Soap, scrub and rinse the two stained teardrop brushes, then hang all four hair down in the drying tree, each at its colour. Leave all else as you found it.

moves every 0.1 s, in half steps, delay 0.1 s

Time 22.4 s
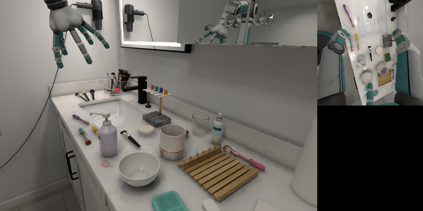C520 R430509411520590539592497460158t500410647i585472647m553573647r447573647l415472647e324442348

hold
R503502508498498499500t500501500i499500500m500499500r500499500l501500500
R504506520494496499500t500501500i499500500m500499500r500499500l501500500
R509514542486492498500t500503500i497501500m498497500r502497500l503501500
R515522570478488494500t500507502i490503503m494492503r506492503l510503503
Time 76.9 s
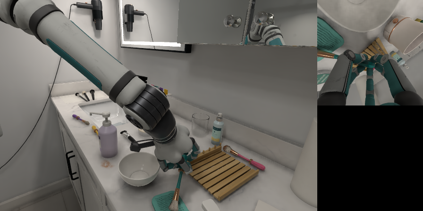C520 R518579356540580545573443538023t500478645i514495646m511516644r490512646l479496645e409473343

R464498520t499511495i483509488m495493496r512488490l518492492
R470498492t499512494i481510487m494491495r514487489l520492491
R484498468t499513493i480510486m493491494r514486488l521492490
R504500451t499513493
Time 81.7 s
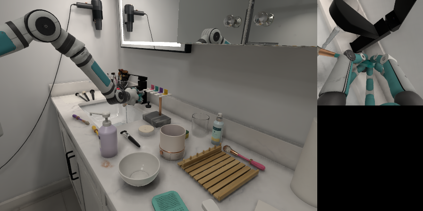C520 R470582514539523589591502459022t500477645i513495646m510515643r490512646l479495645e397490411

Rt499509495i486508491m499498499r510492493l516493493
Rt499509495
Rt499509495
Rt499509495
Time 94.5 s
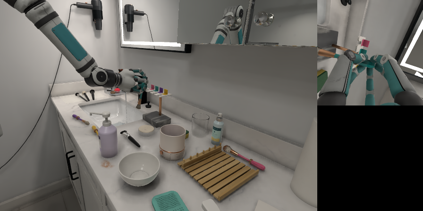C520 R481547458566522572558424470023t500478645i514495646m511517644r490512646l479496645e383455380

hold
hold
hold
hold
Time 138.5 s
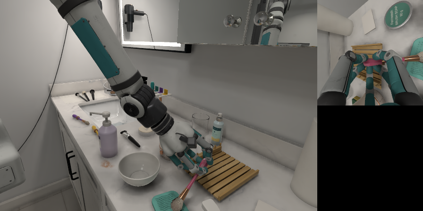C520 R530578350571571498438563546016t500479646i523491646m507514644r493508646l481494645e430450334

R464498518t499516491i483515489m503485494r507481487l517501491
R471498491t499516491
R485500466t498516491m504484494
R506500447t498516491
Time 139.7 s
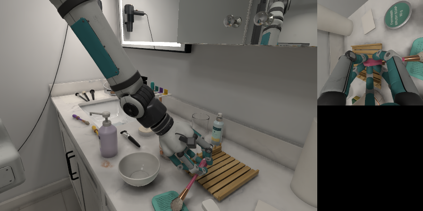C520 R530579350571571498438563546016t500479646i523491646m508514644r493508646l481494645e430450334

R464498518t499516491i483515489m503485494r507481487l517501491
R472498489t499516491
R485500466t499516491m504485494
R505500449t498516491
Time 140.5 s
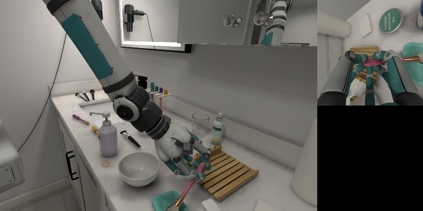C520 R531578341570571498438563547016t500479646i523491646m507514644r493508646l481494645e430450330

R511498532t499512494
R492498549t499512494
R477498551t499513493i487514491m504488496r504484490l514500493
R466498539t499515492i485514490m504486495r506482489l515500492
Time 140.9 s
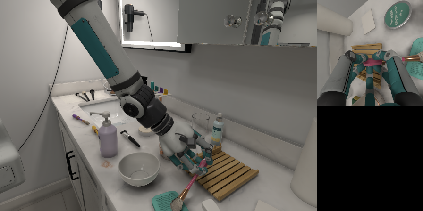C520 R530579350571571498438563546016t500479646i523491646m507514644r493508646l481494645e430450334

R464498518t499516491i483515488m503484494r507481487l517501490
R471498491t499516491
R485498466t499516491m504484494
R505498449t498516491
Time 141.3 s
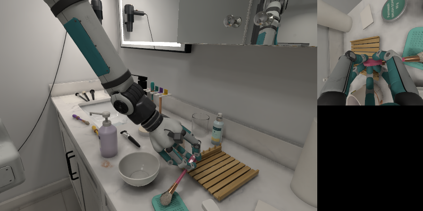C520 R525578350571571498438563546015t500479646i523491645m507514644r493508646l481494644e427449334

R522498444t499511494i489513493m505490497r503486492l511499495
R533500458t499511494
R535500479t499511494
R525500508t499512494
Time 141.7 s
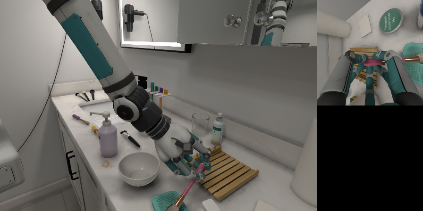C520 R531579341570571498438563546016t500479646i523492645m507514644r493508646l481494645e430450330

R511498532t499512494
R492496549t499512494
R477498553t499513493i487513491m505488496r504484490l513500493
R466498539t499515492i485514490m504486495r506483489l515500492
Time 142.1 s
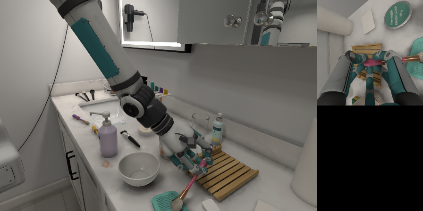C520 R530579351571571498438563546016t500479646i523491645m507514644r493508646l481494645e430450334

R463498518t499516491i483515489m503484494r507481488l517501491
R472498489t499516491
R486500464t499516491m504484494
R506500450t498516491
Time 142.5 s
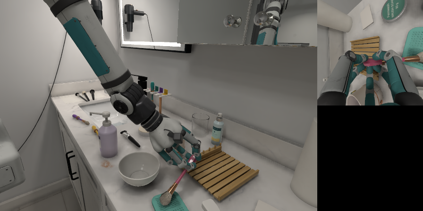C520 R525579350571571498438563546015t500479646i523491645m507514644r493507646l481494644e427449334

R522498446t499511494i489513493m505490497r503486492l511499495
R532498458t499511494
R535498479t499512494
R525500508t499512494
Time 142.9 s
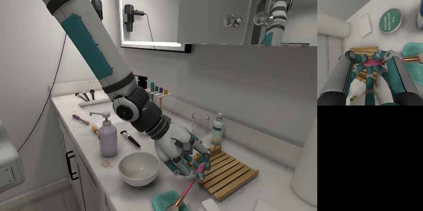C520 R531578341570571498438563546016t500479646i523491645m507514644r493508646l481494645e430450330

R516498528t499512494
R505498522t499512494
R501498507t499513493i487513491m505488496r504485490l513500493
R498498499t499515492i485514490m504486495r506483489l515500492
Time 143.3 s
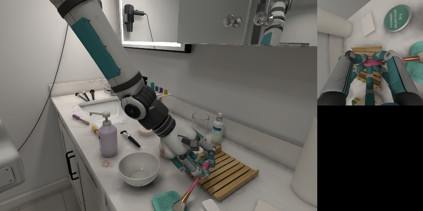C520 R533579345571571498438563546016t500479646i523491645m507514644r493508646l481494645e432451332

Rt499516491i483515489m503484494r507482488l517501491
Rt499516491
R497486501t499516491m504484494
R496470505t498516491
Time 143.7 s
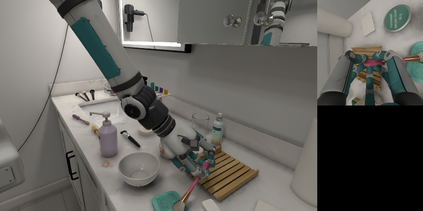C520 R533578345571571498438563546016t500479646i523491645m507514644r493508646l481494644e431450332

R482458523498492499500t498514493i486514491m504487496r505484490l514500493
R468452549495484497500t499511494i489513493m505490497r503487492l511499495
R453450575495478493500t499511495
R440452591495472493500t499512494
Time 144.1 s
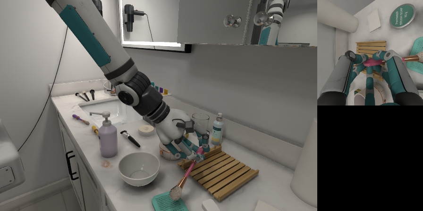C520 R527568355572569503435566538016t500479646i523492646m507515644r493508646l481494645e421446332

R436454600494468490500t499512494i487513492m504488496r504485492l512499494
R435456602494468488500t499514492i485513490m504486495r505484490l514500493
R435458602498470490500t499515492i483514489m503484494r507482489l516501492
R437460603503474493500t499516491r507482488l516501491
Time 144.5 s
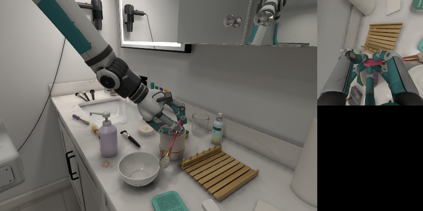C520 R513559378575564517434572520016t500479646i523492645m507514644r493508646l481494645e408442332

R436466605510480494500t499515492
R435472606513486495500t499516491m504484493
R437476607521492499500t498516491
R438480610526496501500t498516491i483514488
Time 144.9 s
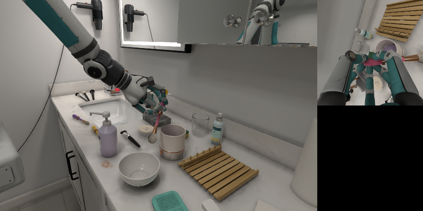C520 R499553401575559530435573520016t500479646i523492645m507514644r493508646l482494644e402442333

R438484610530502506500t498516491
R436490609533508509500t498516491
R436494609539512512500t498516492i483514489
R438498610541516516500t498516491
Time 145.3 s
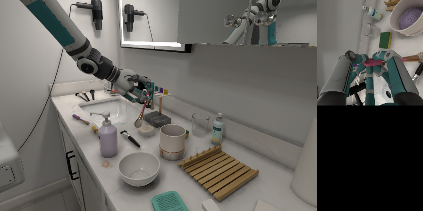C520 R485551425574555540432562541016t500479646i523492645m507514644r493508646l482494644e402443340

R440502611542520518500t498516491
R442506612543524521500t498516491
R447514614544526524500t498516491
R453522615543528525500t498516491
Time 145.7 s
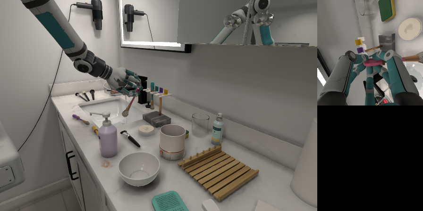C520 R473552450573552544435534568016t500479646i523492645m507514644r493508646l482494644e402447355

R465532614541528526500t498516491
R472540613538528527500t498516491
R482550611535528528500t498516491
R492558609533526529500t498516491
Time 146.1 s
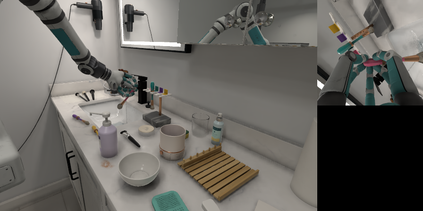C520 R466562476572555542449500586016t500479646i523492645m507514644r493508646l482494644e403459375

R505566605528522529500t498516491
R512570599525520530500t498516491i483515489
R518570587523516527500t498516491
R522564573520510523500t498516491
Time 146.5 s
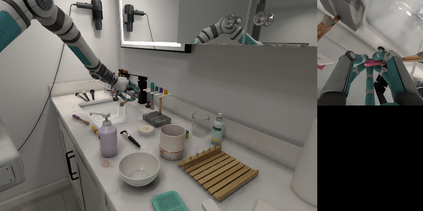C520 R467577498567562542467474591016t500479646i523492645m507514644r493508646l482494644e407477392

R520548550515506516500t498516491
R515528529511504510500t498516491r507482488
R507510512t498516491
R504500502t498514492i485514490m504486495r506484490l513500493
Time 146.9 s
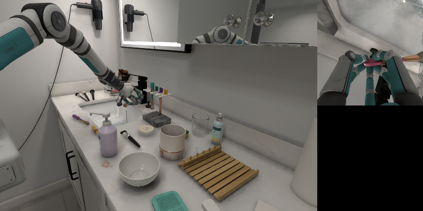C520 R470585506563564544474465590016t500479646i523492645m507514644r493508646l482494644e410486397

Rt499511494i489512492m505490497r503487492l510498495
Rt499511494
Rt499511494i488512493l510499496
Rt499511494
